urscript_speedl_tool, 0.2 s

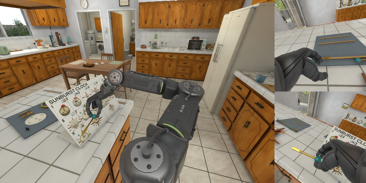R -194 342 402, -7 92 -38, -98 0 18, 15, tips 13 24 104, 20 51 105, 5 52 105, -8 35 49, -17 32 46. L -573 460 -171, 3 88 48, 99 -10 12, 32, tips 13 -17 105, 20 -61 105, 5 -62 105, -8 -34 55, -18 -33 50. Base. Head -80 29. Camera 575, 0 48 88, 100 0 0

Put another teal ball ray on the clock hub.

speedl(in_tool([0.002, 0.000, 0.000, 0.00, 0.00, 0.00]), a=5) # right
rq_move(253) # right
set_thumb([0.000, 0.000, 0.000]) # right
set_index([0.000, 0.000, 0.000]) # right
set_middle([0.000, 0.000, 0.000]) # right
set_ring([0.000, 0.000, 0.000]) # right
set_little([0.000, 0.000, 0.000]) # right
speedl(in_tool([0.000, 0.000, 0.000, 0.00, 0.00, 0.00]), a=5) # left
rq_move(154) # left
set_thumb([0.000, 0.000, 0.000]) # left
set_index([0.000, 0.000, 0.000]) # left
set_middle([0.000, 0.000, 0.000]) # left
set_ring([0.000, 0.000, 0.000]) # left
set_little([0.000, 0.000, 0.000]) # left
set_base([0.017, 0.024, -0.28])
set_head([0.00, 0.00])
